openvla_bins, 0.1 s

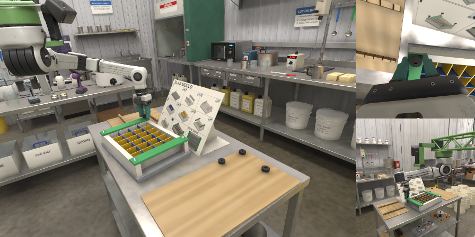R -186 -18 1143, 7 92 39, 82 17 -54, 39. Base. Camera 526, -7 -92 -39

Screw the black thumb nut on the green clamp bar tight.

128 128 128 125 90 112 105 128 128 128
